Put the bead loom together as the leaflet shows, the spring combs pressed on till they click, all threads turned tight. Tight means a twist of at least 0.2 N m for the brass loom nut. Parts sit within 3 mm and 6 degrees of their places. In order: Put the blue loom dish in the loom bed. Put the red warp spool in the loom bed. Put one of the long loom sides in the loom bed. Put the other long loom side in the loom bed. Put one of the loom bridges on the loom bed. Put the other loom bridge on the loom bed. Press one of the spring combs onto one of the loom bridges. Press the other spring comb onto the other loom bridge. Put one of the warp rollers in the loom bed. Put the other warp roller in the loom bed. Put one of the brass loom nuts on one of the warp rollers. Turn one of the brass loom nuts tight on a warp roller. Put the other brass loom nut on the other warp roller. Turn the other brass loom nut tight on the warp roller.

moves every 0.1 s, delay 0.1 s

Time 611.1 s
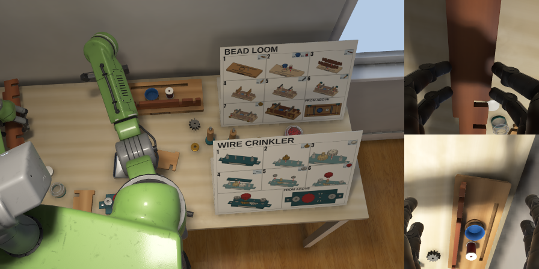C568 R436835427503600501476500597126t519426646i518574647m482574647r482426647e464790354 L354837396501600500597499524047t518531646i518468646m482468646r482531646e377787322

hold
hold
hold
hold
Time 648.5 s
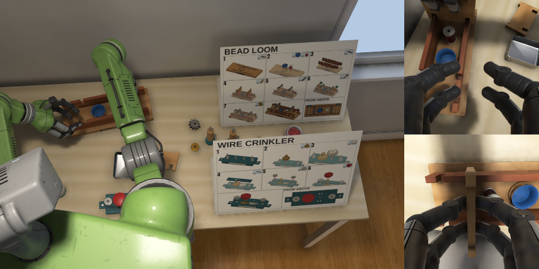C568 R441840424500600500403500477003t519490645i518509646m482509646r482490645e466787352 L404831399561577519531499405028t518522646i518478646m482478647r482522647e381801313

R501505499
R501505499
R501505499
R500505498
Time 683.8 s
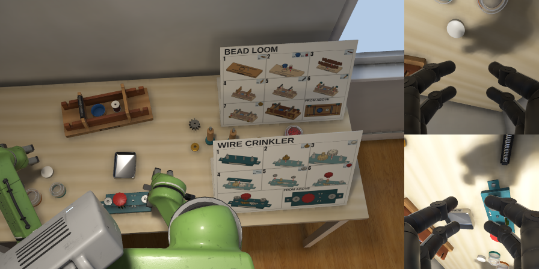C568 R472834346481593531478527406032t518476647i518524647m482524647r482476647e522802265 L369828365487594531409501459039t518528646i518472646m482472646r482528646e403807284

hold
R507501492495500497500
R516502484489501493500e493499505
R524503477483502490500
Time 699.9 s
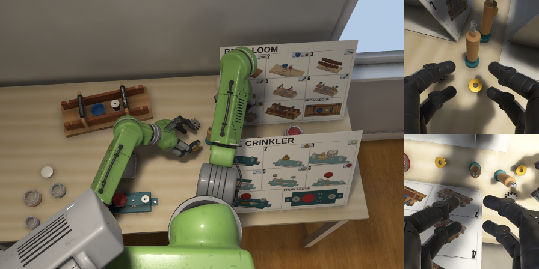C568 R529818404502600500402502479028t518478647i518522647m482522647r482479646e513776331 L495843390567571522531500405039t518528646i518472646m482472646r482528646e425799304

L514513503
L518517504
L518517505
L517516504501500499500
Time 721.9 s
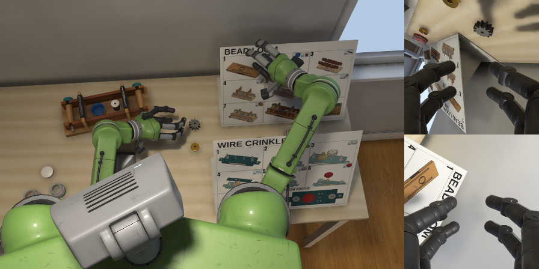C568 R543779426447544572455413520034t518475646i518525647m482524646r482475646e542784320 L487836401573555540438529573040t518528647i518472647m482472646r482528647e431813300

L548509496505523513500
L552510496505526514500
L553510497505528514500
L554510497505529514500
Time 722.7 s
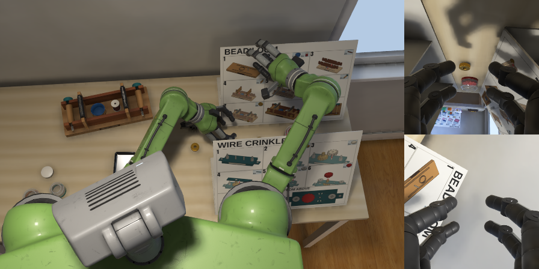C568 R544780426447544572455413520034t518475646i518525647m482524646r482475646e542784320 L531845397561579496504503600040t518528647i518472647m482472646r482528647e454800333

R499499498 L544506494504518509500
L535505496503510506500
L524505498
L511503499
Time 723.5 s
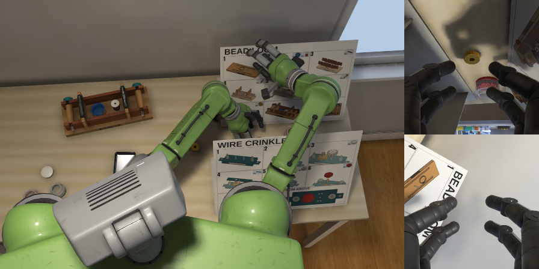C568 R544780426447544572455413520034t518475646i518525647m482524646r482475646e542784320 L547848395552585489520500598040t518528647i518472647m482472646r482528647e467790340

L507504498499500494500
L514508496498500488500
L517511496497500485500
L516513496497500485500
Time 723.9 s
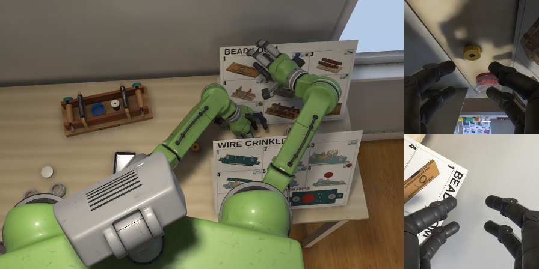C568 R544780426447544572455413520034t518475646i518525647m482524646r482475646e542784320 L552851394562577487521500598040t518528647i518472647m482472646r482528647e467791341

L510517497498499490500
L504519498500499495500
L500515499
L499510499
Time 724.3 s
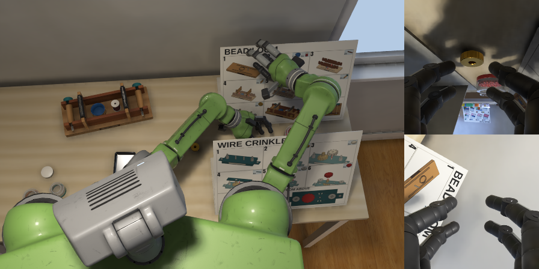C568 R544780426447544572455413520034t518475646i518525647m482524646r482475646e542784320 L556858394569571486520500598040t518528647i518472647m482472646r482528647e468790343

hold
L498503498500500500500
hold
hold
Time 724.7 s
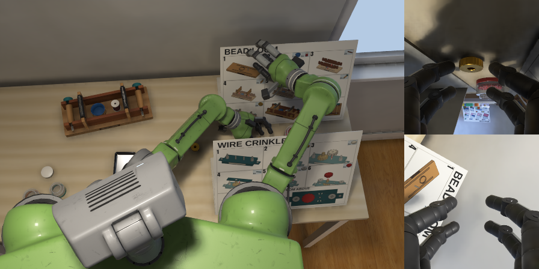C568 R544779426447544572455413520034t518475646i518525647m482524646r482475646e542784320 L556859394570570486520500598040t518528647i518472646m482472646r482528647e469789344

L498500498
L498498498t500497500i500502500m500503500r500497500
L498498498t500491500i500508500m500508500r500491500
Lt500488500i500512500m500512500r500487500
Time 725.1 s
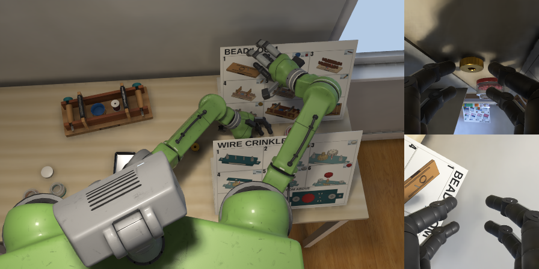C568 R544780426446544572455413520034t518475646i518525647m482524646r482475646e542784320 L556859394569571486520500598034t518524647i518474646m482475647r482525647e468790343

Lt500495500i500511500m500510500r500493500
Lt500498500i500501500m500505500r500494500
Lt500496499i500503499m500501499r500497499
Lt500492497i500507497m500505497r500492497
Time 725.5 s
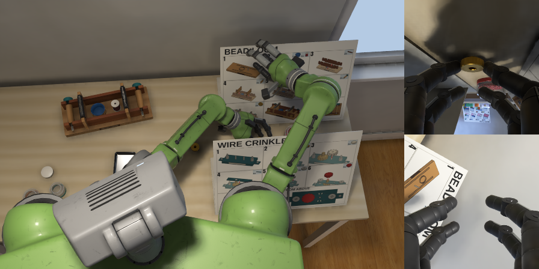C568 R544780426447544572455413520034t518475646i518525647m482524646r482475646e542784320 L556859394569571486520500598024t518519647i518479647m482484646r482516647e468790343

Lt500490496i500514495m500510496r500489495
hold
Lt500491497i500514495m500506498r500494498
Lt500491497
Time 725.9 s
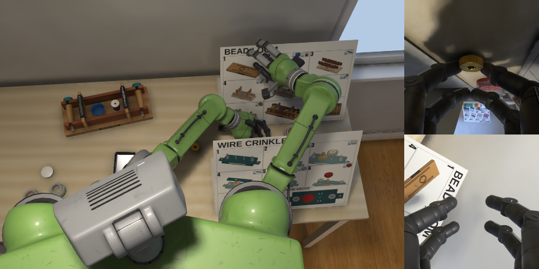C568 R544780426447544572455413520034t518475646i518525647m482524646r482475646e542784320 L556859394569571486520500598020t518517646i518481646m482492643r482506643e468790343

hold
hold
hold
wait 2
L498498498
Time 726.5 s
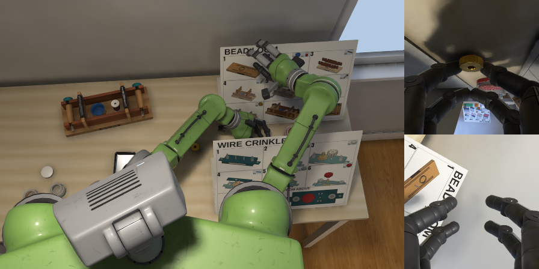C568 R544780426447544572455413520034t518475646i518525647m482524646r482475646e542784320 L556859394569571486520500598020t518517646i518481646m482492643r482506643e468790343

hold
hold
hold
L495488500497496499500
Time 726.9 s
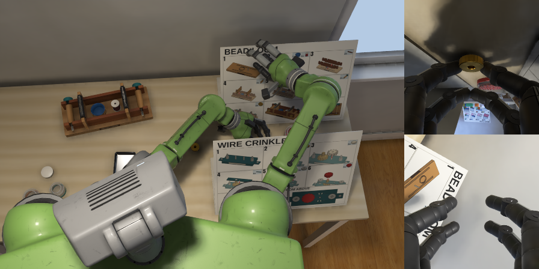C568 R544780426447544572455413520034t518475646i518525647m482524646r482475646e542784320 L555858393569571486520500598020t518517646i518481646m482492643r482506643e468791343

L490478500494490499500
L484479500487479498500
L482486500480469498500
L479492501476464496500
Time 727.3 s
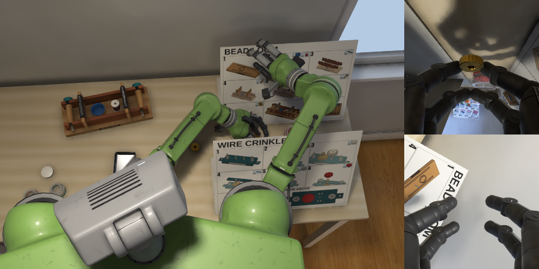C568 R544780426446544572455413520034t518475646i518525647m482524646r482475646e542784320 L551852394573568492500512599020t518517646i518481646m482492643r482506643e460799335

L478494502476463494500
L475497501476464492500
R498499500499500501500 L474497501476464490500
R489500505495501504500 L471498500476464489500
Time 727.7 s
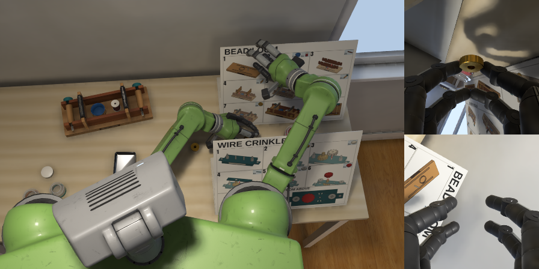C568 R544780426446544572455413520034t518475646i518525647m482524646r482475646e542784320 L542849396578562509455546577020t518517646i518481646m482492643r482506643e450807323

R478502511488502508500e500498515 L469497500476465488500
R466506515480505511500e498495522 L467497499476465488500
R458510516473508513500e494494525 L465497500477465487500e478511468
R453513514470512512500 L464497499477466485500e479511467
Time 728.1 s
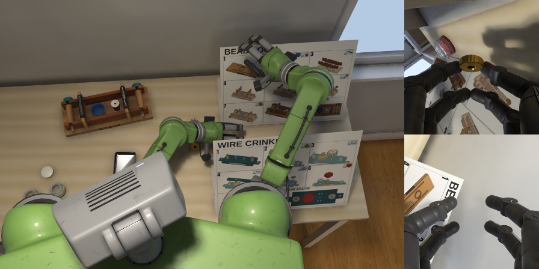C568 R534781431443552564467414540034t518475646i518525647m482524646r482475646e541782328 L529848397578556529438573527020t518517646i518481646m482492643r482506643e441810310

R452516510469515510500 L463498498477466484500
R451514506470517508500e484491519 L462495499478466483500
R451520502470519507500 L461499498478466483500
R450521500472522505500 L462497500478466482500
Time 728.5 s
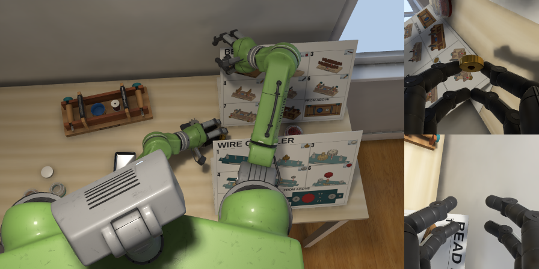C568 R514789435447569550491437577034t518475646i518525647m482524646r482475646e534778336 L514847397571551548456586474020t518517646i518481646m482492643r482506643e433812297

R450523498473524504500 L463497500479466481500
R451525496475525504500 L463499500480466480500
R452526495477527504500 L463500500480466479500
R453528493479528504500 L465500500481467478500
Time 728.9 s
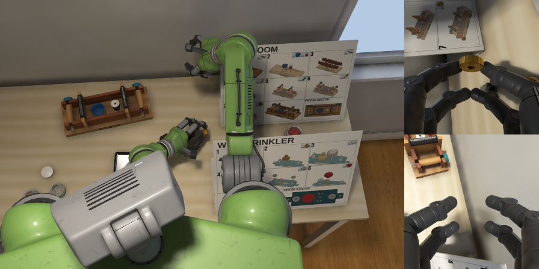C568 R494800434457582537524471593034t518475646i518525647m482524646r482475646e525774339 L498846398558551564501578437020t518517646i518481646m482492643r482506643e428811288

R454530493480529504500 L466501500481467478500
R456532492481529504500 L468502501482466477500
R458533492481529505500 L469502501484466477500
R462534493480529506500 L471503501485466476500
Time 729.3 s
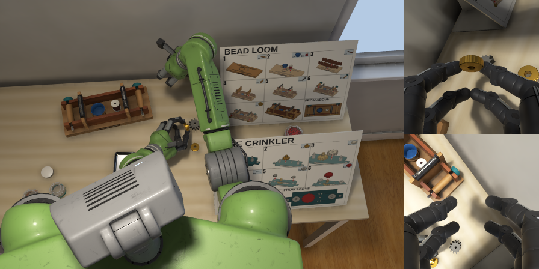C568 R476813432466590528561498580034t518475646i518525647m482524646r482475646e516772342 L484847399542553573554551432020t518517646i518481646m482492643r482506643e426808282

R467534494479529506500e483499517 L472504502486466475500
R473534496477527507500e485502524 L473504502487466475500e499496498
R479535499475524508500e489504530 L475505502488466475500
R486533502475519508500e493503536 L477505502490466475500e500498502
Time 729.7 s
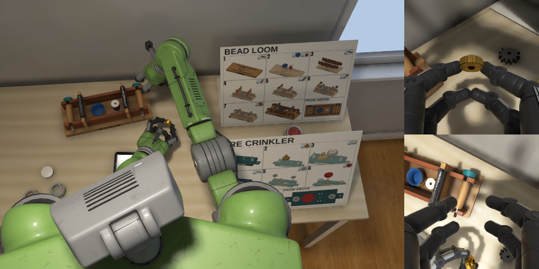C568 R463828429466593511585525546034t518475646i518525647m482524646r482475646e510772351 L472849400525556579591513461020t518517646i518481646m482492643r482506643e425807280

R492532502476514508500 L478507502491465474500
R494524502483508506500 L481507504493466475500
R495520500492504503500 L483510504494470478500
R497511499498501502500 L487513506496480485500
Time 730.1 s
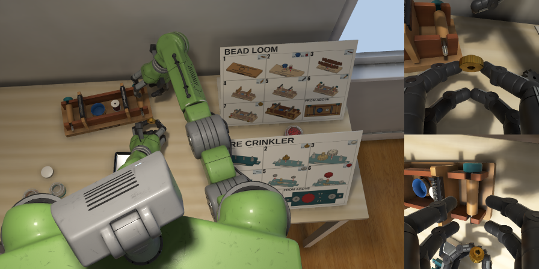C568 R458840430459590490588543521034t518475646i518525647m482524646r482475646e507770363 L462852402509560579597476508020t518517646i518481646m482492643r482506643e426807282

L491515507497489493500
R501499499 L496511505
hold
hold
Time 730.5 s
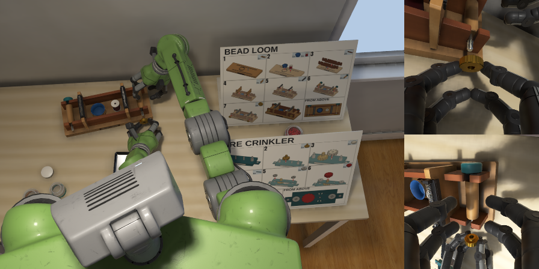C568 R457842430457590490588544520034t518475646i518525647m482524646r482475646e507770364 L459857404503563578592467522020t518517646i518481646m482492643r482506643e427808285

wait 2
L501499499
R501498498 L502500500
L502500500
hold
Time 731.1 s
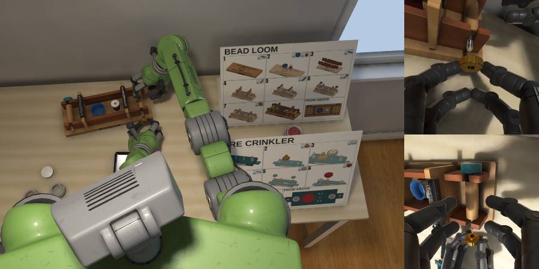C568 R457842430457590490587544521034t518475646i518525647m482524646r482475646e508770363 L459857405503563578592467522020t518517646i518481646m482492643r482506643e427808285

Re499509501
Re499509501
hold
hold
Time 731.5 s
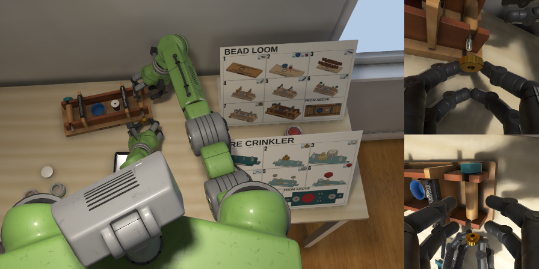C568 R457842430457590490587544521034t518475646i518525647m482524646r482475646e508772363 L459857405503563578592467522020t518517646i518481646m482492643r482506643e427808285

R497508498500500502500
R494515498499500504500
R493518497499500505500
R494514498499500504500
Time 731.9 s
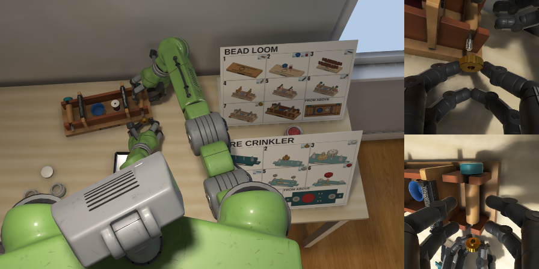C568 R455847429453588489585548520034t518475646i518525647m482524646r482475646e507774364 L459857405503563578592467522020t518517646i518481646m482492643r482506643e427808285

R495513497
R495510498
R495509497
R495507498
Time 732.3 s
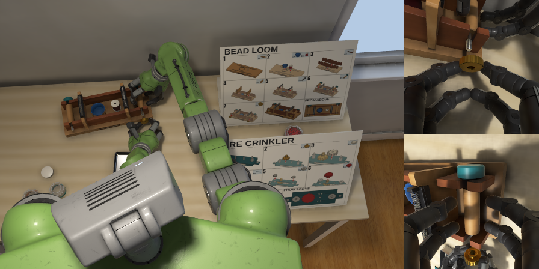C568 R453852429452587488585550520034t518475646i518525647m482524646r482475646e506774366 L459857405503563578592467522020t518517646i518481646m482492643r482506643e427808285

R497504498
hold
hold
R501499499t500502500i500497500m500498500r500503500
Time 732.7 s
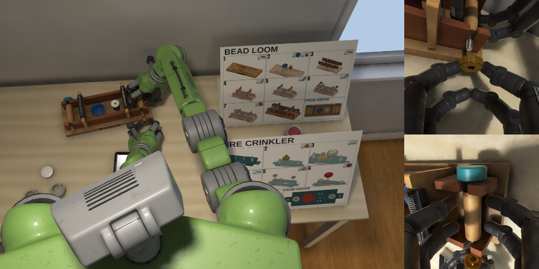C568 R452853428452587488585549520034t518475646i518525647m482524646r482475646e506774366 L459857405503563578592467522020t518517646i518481646m482492643r482506643e427808285

Rt500508500i500492500m500493500r500505500e502509497
Rt500507500i500495500m500491500
Ri500495500m500496500r500505500
Rt500503500i500495500m500496500r500505500
Rm500501500r500505500
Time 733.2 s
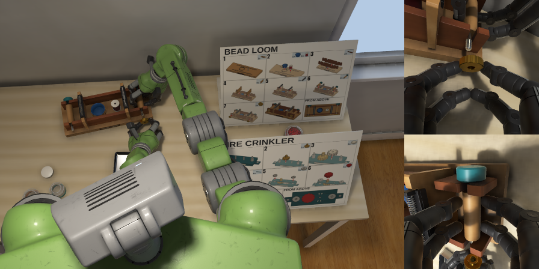C568 R452853429452587488585549520021t518482646i518519647m482518646r482481647e506776366 L459857405503563578592467522020t518517646i518481646m482492643r482506643e427808285

Rt500508497i500489496m500488496r500510496
Rt500516493i500477489m500476489r500521490
Rt500521490i500470484m500469484r500528485
R501502499m500471485
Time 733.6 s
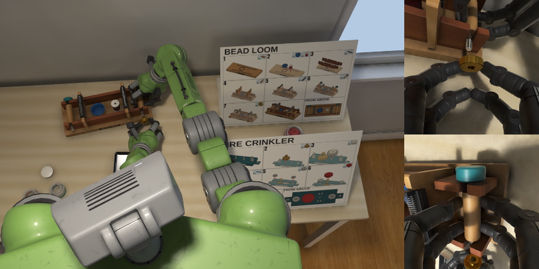C568 R452853428452587488585549520016t518484646i518516646m482516646r482484646e506776366 L459857405503563578592467522020t518517646i518481646m482492643r482506643e427808285

R501505498i500471485
R501504498m500471485r500528485
R501504498500500500500t500521490m500472486
R501504498
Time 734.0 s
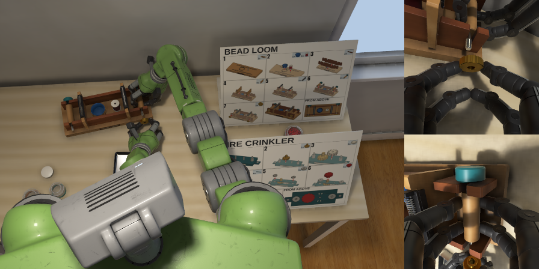C568 R452854429452587489584550520016t518484646i518516645m482515645r482484646e506775366 L459857404503563578592467522020t518517646i518481646m482492643r482506643e427808285

hold
hold
L499500501
L498501503501501500500
L497501504
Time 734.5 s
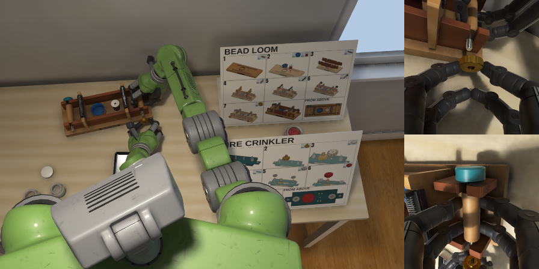C568 R452854429451587489584550520016t518484646i518516645m482515645r482484646e506775366 L459857405504562578592467522020t518517646i518481646m482492643r482506643e427809285

L496501505
L497501505
L498501505500501500500
L499500505
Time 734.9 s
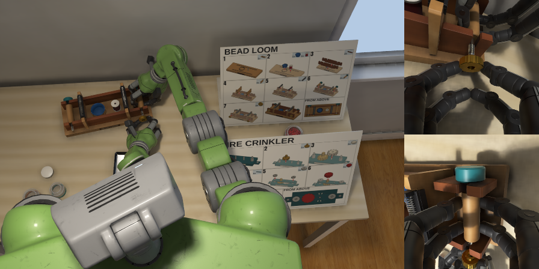C568 R452854429451587489584550520016t518484646i518516645m482515645r482484646e506775366 L458858407504562578592467521020t518517646i518481646m482492643r482506643e428809287

L499499505
L499499505
L499499505
L499499506
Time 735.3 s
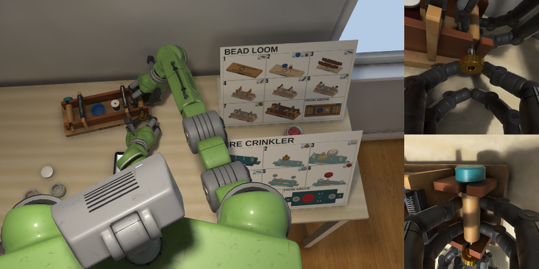C568 R452854429451587489584550520016t518484646i518516645m482515645r482484646e506775366 L457858409505562578592467520019t518517646i518482646m482492643r482506643e429809288

L499499506
hold
Lt500496499i500506499m500504499r500497499
Lt500499500i500502500m500501500r500499500
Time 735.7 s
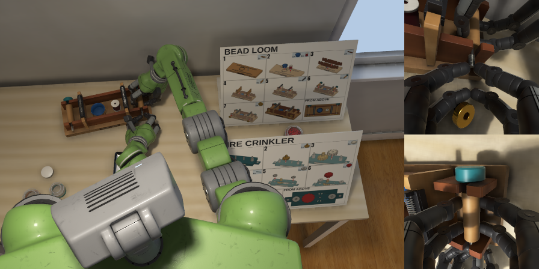C568 R452854429451587489584550520016t518484646i518516645m482515645r482484646e506775366 L457858411505562578592467520003t518509644i518490643m482492643r482506643e429809289

Lt500501502i500499502m500498502r500503502
Lt500501501i500499501m500498501r500502501
L500499500t500500499i500501500m500500499r500500499
L501496497500501502500i500501499
L503489489500505506500t500501499i500500498m500500499r500500499
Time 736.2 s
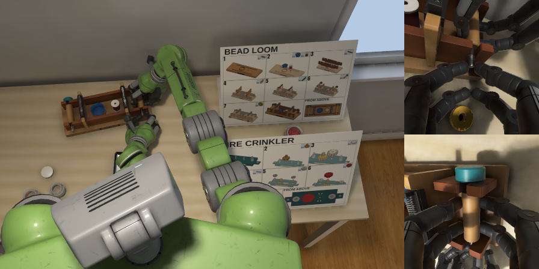C568 R452854429451587489584550520016t518484646i518516645m482515645r482484646e506775366 L457857410505562578593468520005t518510644i518489645m482492643r482507643e429809289

L504483483499512513500t500499500i500501499r500499500
L503484482498523524500t500503501i500498500m500497501r500504501
L502487486497532532500t500510502i500489502m500489502r500513502
Rt500522489i500472486m500472487 L502491489497536535500t500516502i500484502m500483503r500519503
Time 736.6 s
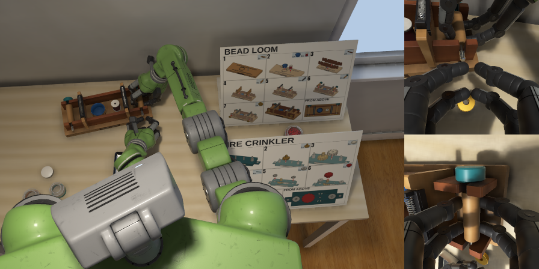C568 R452854429451587489584550520016t518484646i518516645m482515645r482484646e506775366 L458851404508565575600498492012t518514645i518486644m482488644r482511644e427806284

L501492492497537535500t500513501i500487502m500485502
L501495494497538535500t500508501r500510502
L500496496498539534500i500496501m500495501
L500497497498539533500
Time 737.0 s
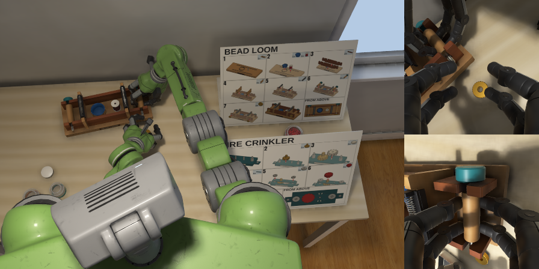C568 R452854429451587489584550520016t518484646i518516645m482515645r482484646e506775366 L459849401512573568572541443038t518527646i518473646m482473646r482527647e428805285

L500498498498540533500r500501500
L500499499498540533500
L500500500498540533500
L501499500499540532500
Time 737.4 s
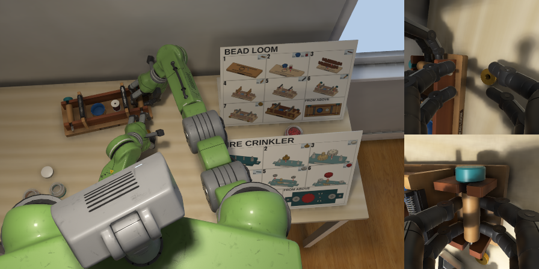C568 R452854429451587489584550520016t518484646i518516645m482515645r482484646e506775366 L459849400512580559506559419040t518528647i518472647m482472647r482528647e429804290

L501499500499540532500
L501498499499541532500
L501498498498541531500
L501497496498541531500
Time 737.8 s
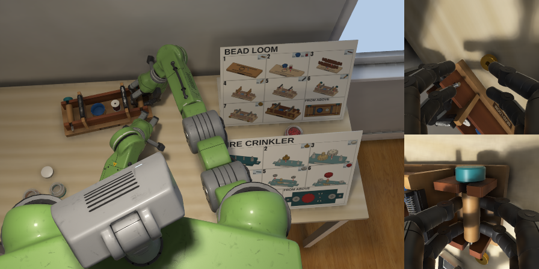C568 R452854429451587489584550520016t518484646i518516645m482515645r482484646e506775366 L459848400507585553438545436040t518528647i518472647m482472647r482528647e431804294

L501497496498540530500
L500497496497539528500
L500500498497534525500
L500505501498525518500
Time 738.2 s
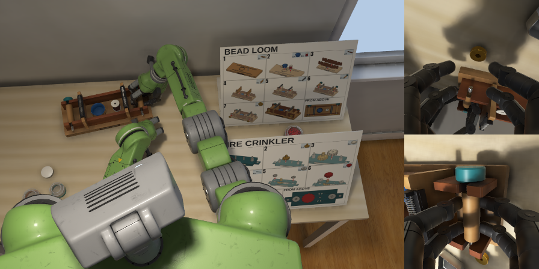C568 R452854429451587489584550520016t518484646i518516645m482515645r482484646e506775366 L459848398500588548403510480040t518528647i518472647m482472647r482528647e432804297

L500507503498515511500
L500505502499506505500
hold
hold
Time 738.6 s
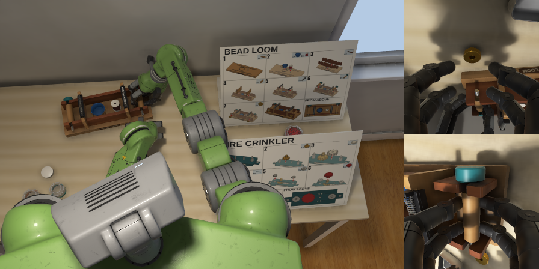C568 R452854429451587489584550520016t518484646i518516645m482515645r482484646e506775366 L458850399497588547400500493040t518528647i518472647m482472647r482528647e433804298

L500503502506500500500t500499500i500501500m500501500r500498500
L499507505513500501500t500498499i500503499m500503499r500496499
L498511506518500501500t500494499i500508498m500509498r500491498
L499512507521500501500t500499500i500502500m500502500r500498500
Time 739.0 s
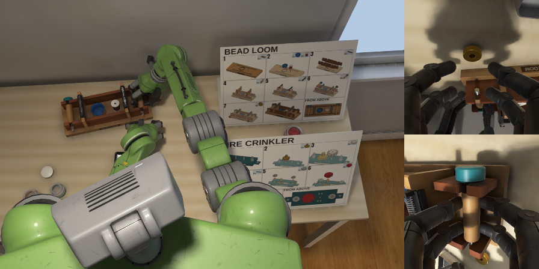C568 R452854429451587489584550520016t518484646i518516645m482515645r482484646e506775366 L458852402496580559400500493034t518525646i518475646m482476646r482524646e431807293

L499516505516500501500t500496499i500505499m500505499r500495499
L500517502509500500500t500502501i500497501m500497501r500504501
L500514500
L501510499i500497501r500504501
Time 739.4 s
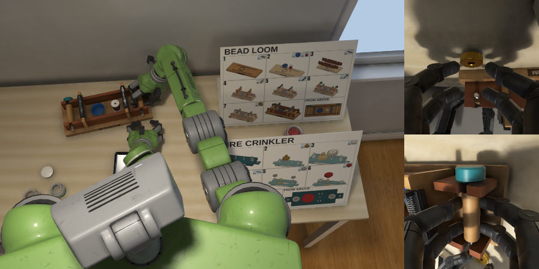C568 R452854429451587489584550520016t518484646i518516645m482515645r482484646e506775366 L458858403496571570400501493033t518525647i518476646m482476646r482524646e429809289

hold
L500502499
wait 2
Rt500522488m500473487 L500500499
L500499498i500499501
hold
